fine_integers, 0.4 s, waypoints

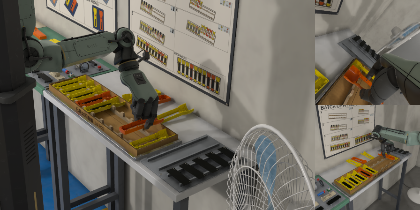R 297 -260 59, -9 5 -99, -52 -85 1, 16, tips 20 31 148, 20 79 150, 8 54 76, -14 52 68. Base. Camera -1048 -806 870, 83 31 -46, 36 -93 2
29705,-26029,5889,-29972,8484,1559,1618,2009,3140,14823,2044,7927,14972,838,5410,7591,-1351,5205,6778,0,0,0

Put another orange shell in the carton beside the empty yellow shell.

29590,-26075,3308,-29826,8283,1593,78,2134,4294,14547,2210,6777,14679,840,5370,7613,-1350,5213,6780,-7,1,-4
